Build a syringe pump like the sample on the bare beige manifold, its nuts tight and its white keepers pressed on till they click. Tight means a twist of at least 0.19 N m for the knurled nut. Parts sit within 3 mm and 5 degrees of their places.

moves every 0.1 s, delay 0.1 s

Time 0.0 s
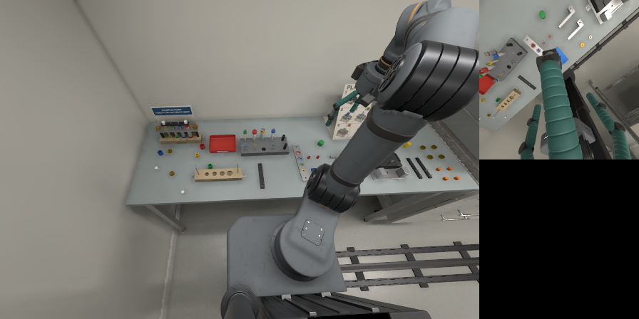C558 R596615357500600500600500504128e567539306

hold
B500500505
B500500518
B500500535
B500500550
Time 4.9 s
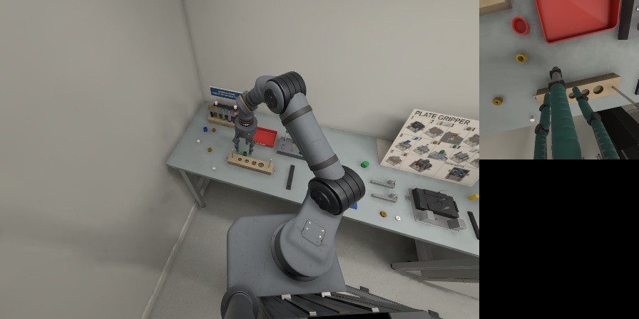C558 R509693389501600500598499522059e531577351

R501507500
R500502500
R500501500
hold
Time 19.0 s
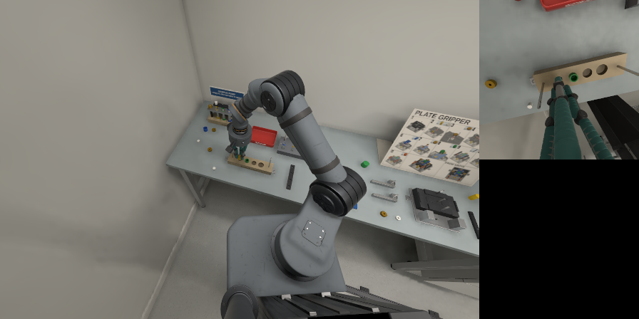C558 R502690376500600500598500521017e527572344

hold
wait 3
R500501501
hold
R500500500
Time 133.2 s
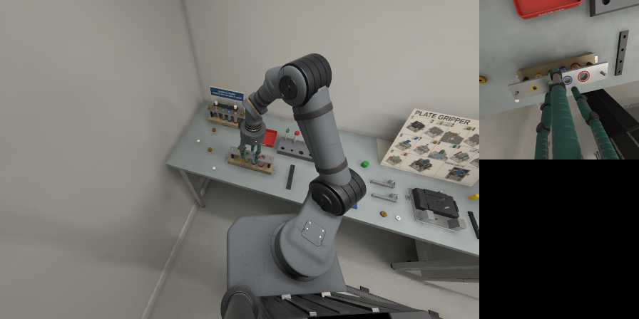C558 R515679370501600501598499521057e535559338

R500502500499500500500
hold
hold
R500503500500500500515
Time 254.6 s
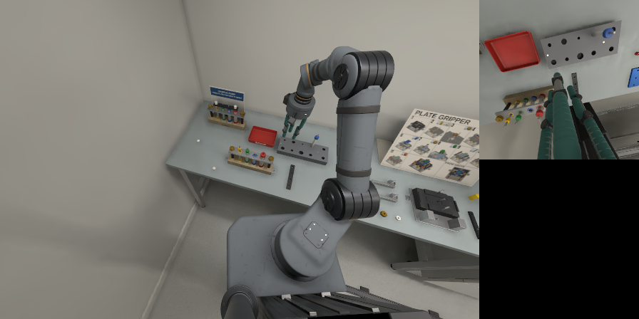C558 R564662389499600499598501521037e567558339

R551504511
R550504511
R548504511
R541504509501500499500
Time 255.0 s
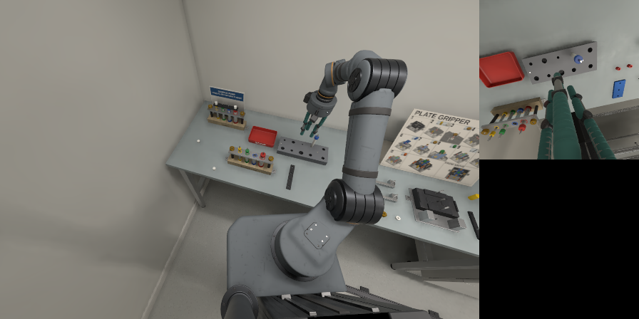C558 R590665394499600499598501521037e582565343

R532504507
R518505504
R507507503
R502505501
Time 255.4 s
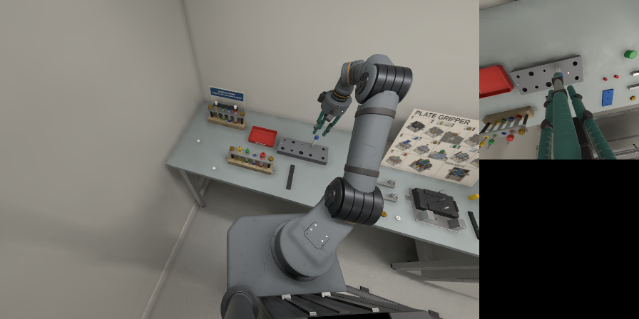C558 R601667396499600499598501522037e587568345

hold
R500500500
hold
hold
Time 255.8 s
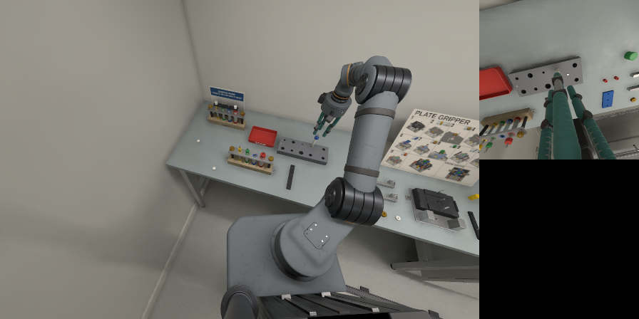C558 R602668396500600500598500521037e587569345

hold
hold
R500507499
R500514499
R500518500
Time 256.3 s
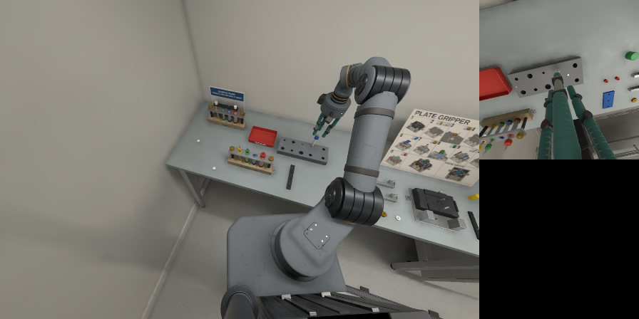C558 R602670396500600500598500521037e587569345

R500519501
R500518500
R500514500
R500509500
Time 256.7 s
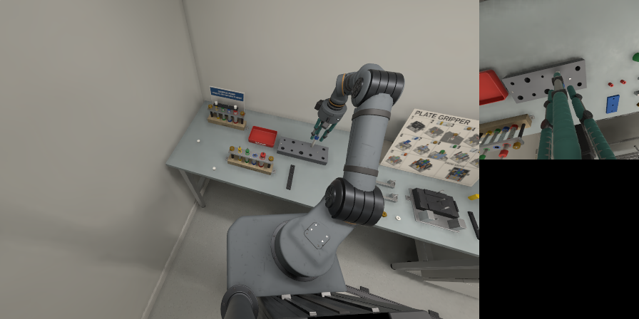C558 R602679396500600500598500521037e588574348

hold
R500501500
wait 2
R500500500500500500475
hold
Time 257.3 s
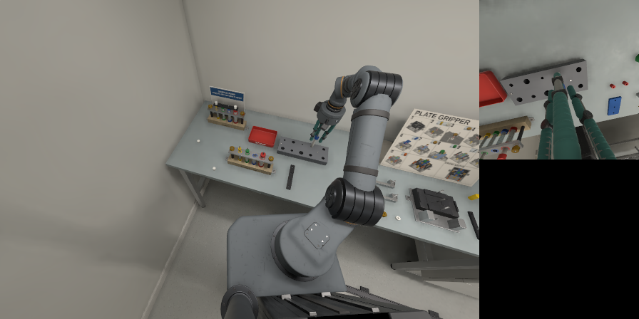C558 R602680396500600500598500521036e588574348

hold
hold
hold
hold
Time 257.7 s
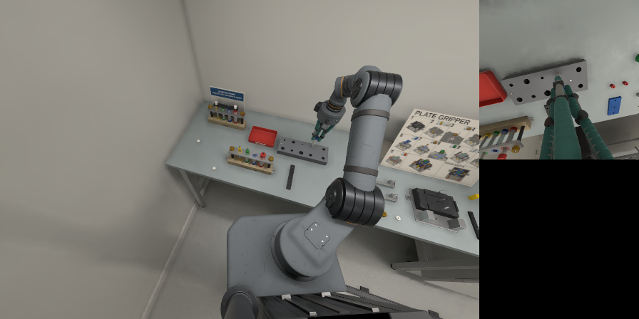C558 R602680396500600500598500521020e588574348

hold
hold
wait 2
R500490499
R500481499
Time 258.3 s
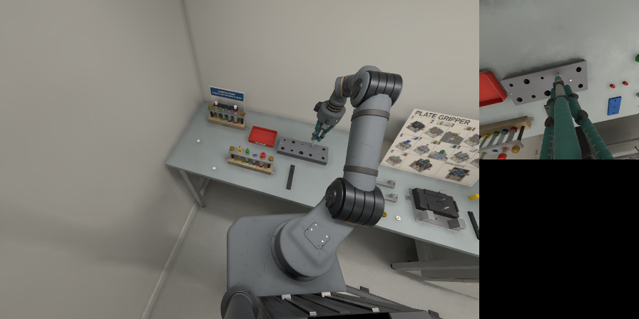C558 R602679396500600500598500521019e588573347

R500478499
R498480500
R491481498500501500500
R481482494
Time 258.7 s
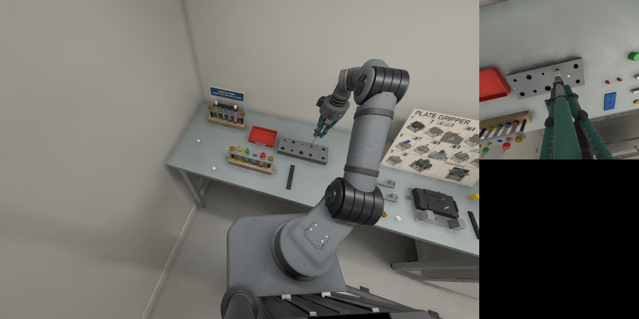C558 R601671396500600500598500521019e587569346

R469482489500501500500e484483488
R459481486e480483485
R455481485499501501500
R453482484499502501500
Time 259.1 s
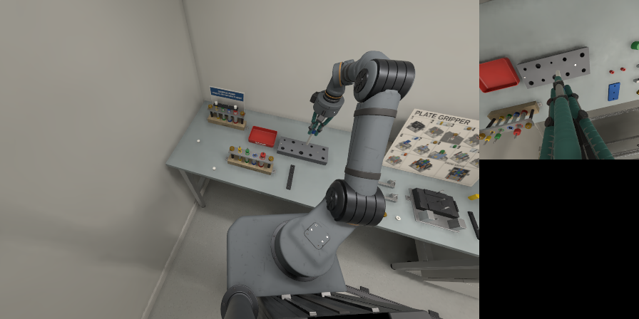C558 R586661391501600501598499520019e578559338

R452482484
R452482484498501500500
R453482485498501501500
R453483485499501501500
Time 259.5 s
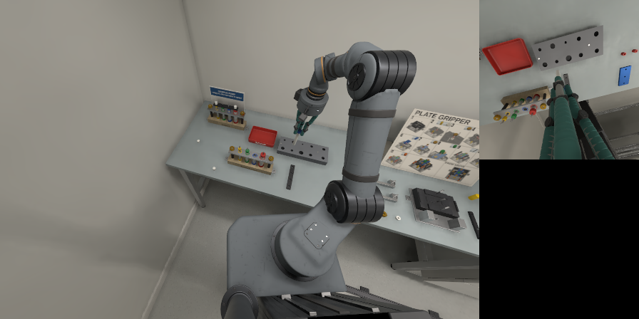C558 R568654385500600501598499518019e570553333

R453483484499502500500
R452484484
R451486484499501501500
R451490484499501501500
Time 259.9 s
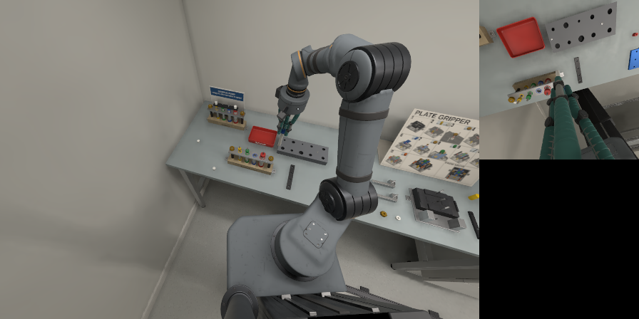C558 R544646378500600500599500515019e557547326

R454496485500501500500
R457504485500501500500
R467514489499501501500
R479520494499501501500
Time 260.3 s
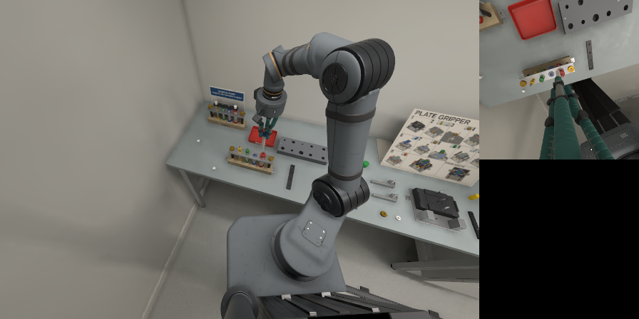C558 R526645372501600500599499514019e550546324

R491519497500501501500
R498513499
R500506500
R500502500
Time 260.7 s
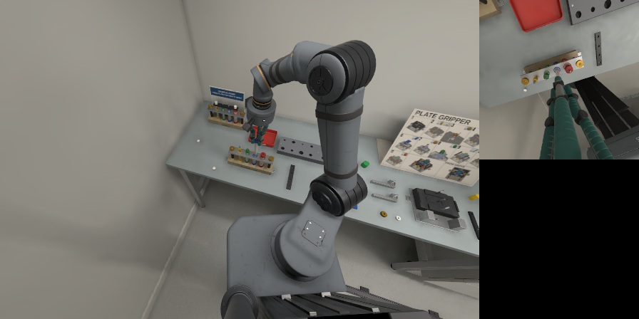C558 R521653370500600500599500513019e546549327

R500501500
hold
hold
R500500500
hold
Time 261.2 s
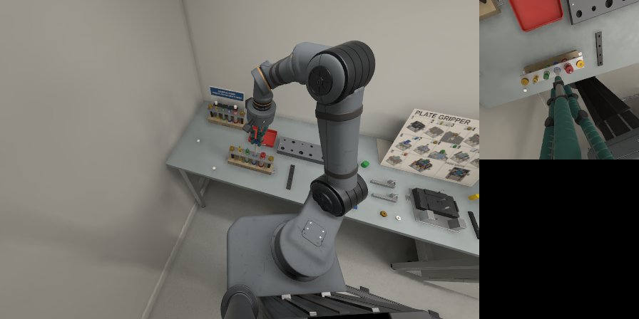C558 R521653371500600500599500513019e546549327

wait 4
R500503500
R500505500
R500505500
R500504500e502506501
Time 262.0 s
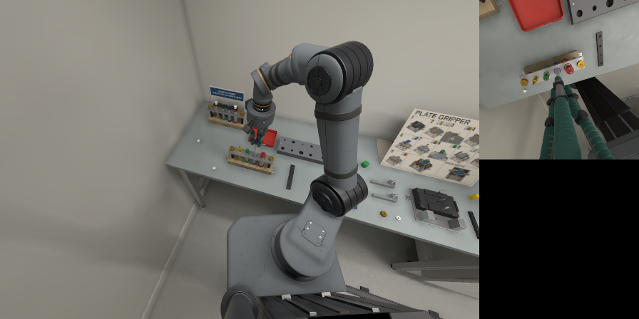C558 R521655371500600500599500513019e546549327

R500504500e502506501
R501505500e500503502
R501505500e499500502
R500505500
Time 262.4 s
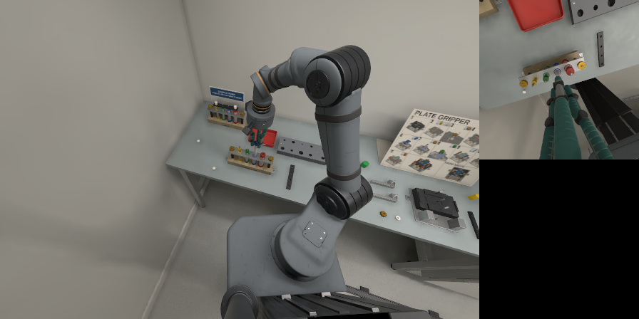C558 R521657371500600500599500513019e546551328

R499505500
R500504500
R500503500
R500501500
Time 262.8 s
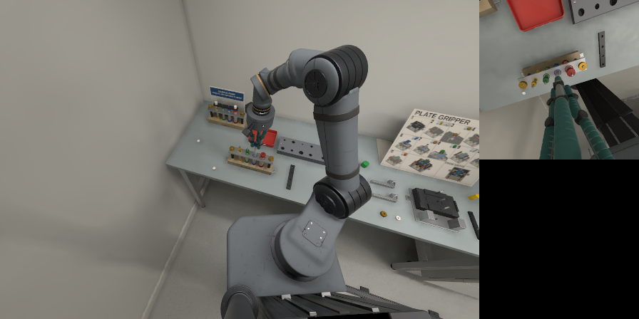C558 R521659371500600500599500513019e545551329

hold
hold
R500509500
R500518500
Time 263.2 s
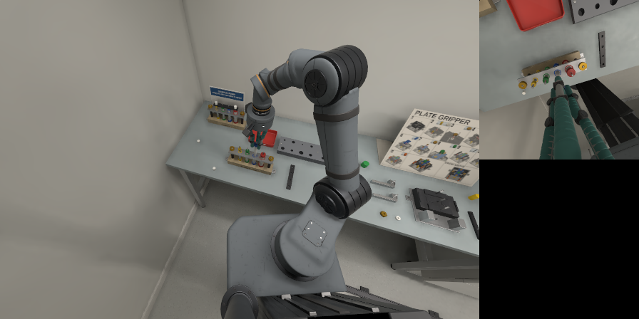C558 R521659371500600500599500513019e545551329

R500524500
R500527500
R500526500
R500522500
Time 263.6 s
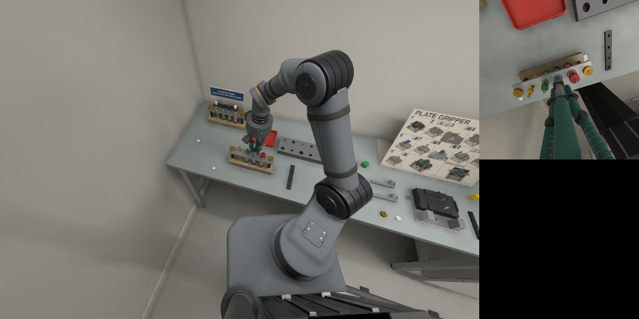C558 R521671371500600499599500513019e543555333

R500513500
R500506500500500500515
R500502500500500500508
hold
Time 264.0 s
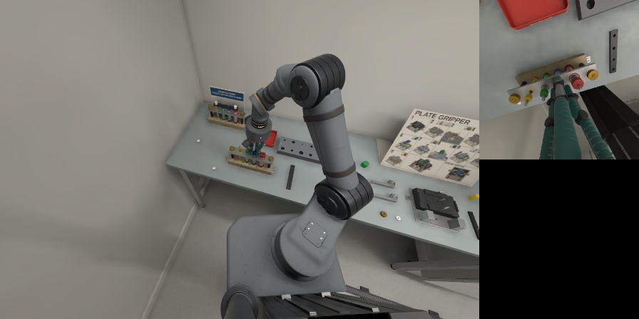C558 R521675371500600499599500513022e541559336

R500500500
hold
hold
R500490500
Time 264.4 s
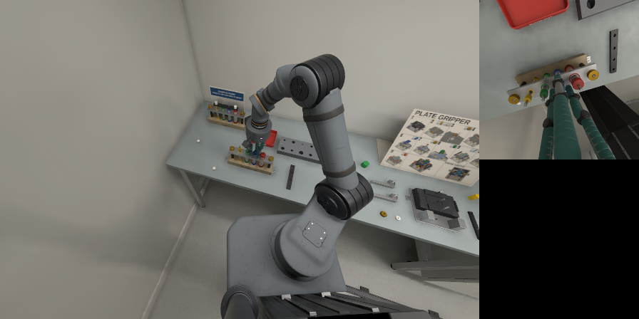C558 R521676371500600500599500513027e541559336

R500481500
R501478500
R501479499500499500500
R504481498500493500500
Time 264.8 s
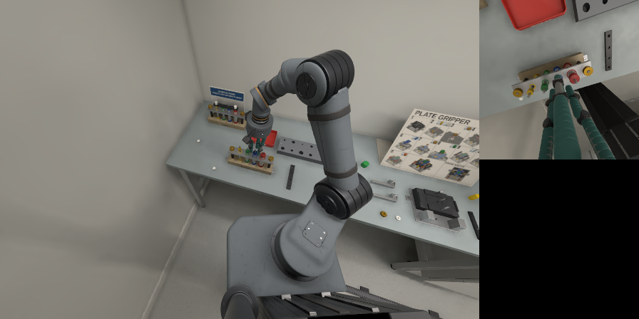C558 R521667371500600500599500513027e544554332

R511485496500487500523
R523493492500480500500
R535502488500474500500
R542511485500469500500
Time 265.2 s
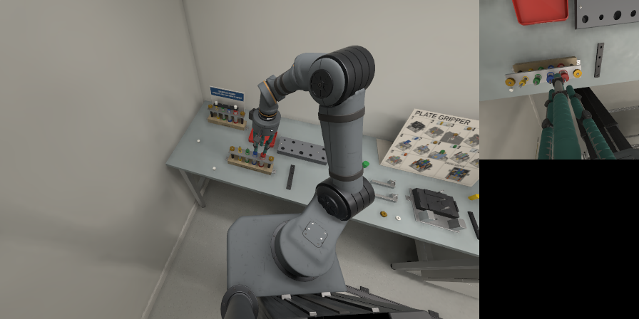C558 R528663368499600500593500537036e548551328

R545517484500465499500
R545521484500464499500
R544523485500464500500
R543525485500464500500
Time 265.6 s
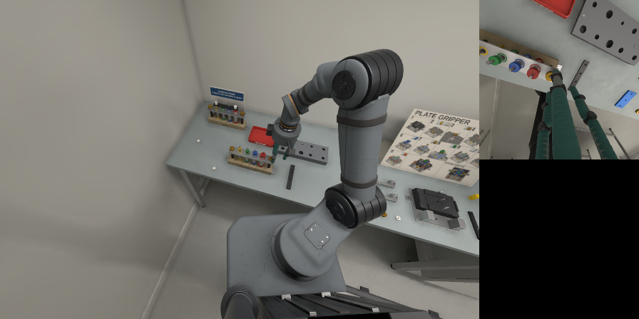C558 R547671361500600500562500578050e558551325

R541529486500465499500e521514504
R536534488500465499500
R531537489500465499500
R521536493500469499500
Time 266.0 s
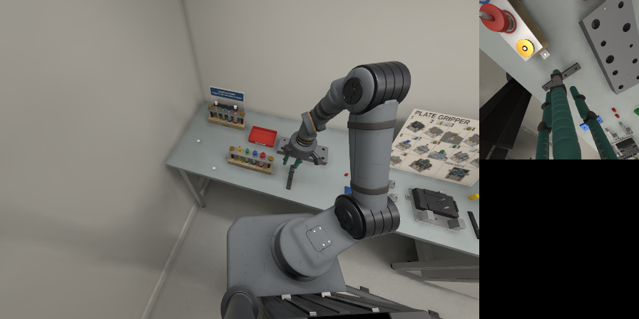C558 R566687354500600500506500600050e569559330

R511531497501476500500
R505522499501485500500
R502513499500493499500
R500507500
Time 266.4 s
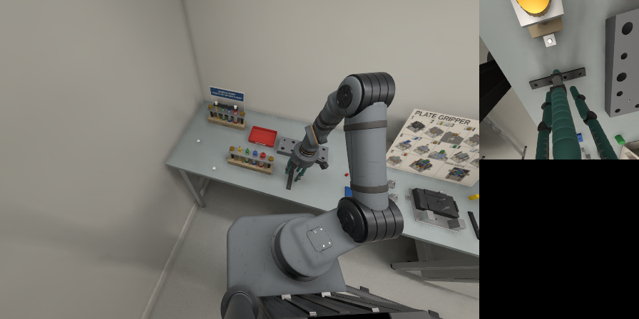C558 R569698353500600500481500598050e571567335

R500503500500500500500
hold
R500500500
hold
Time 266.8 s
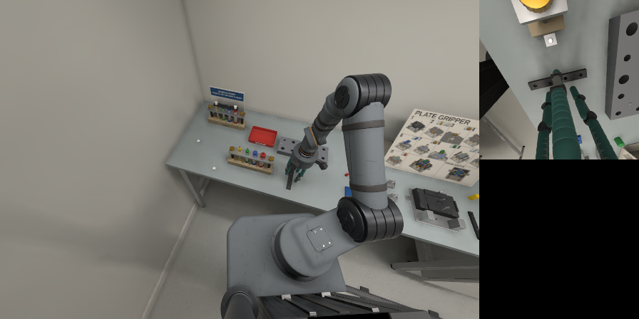C558 R569698353500600500481500598050e571568336

hold
hold
hold
R499504499500499500500
R499508498
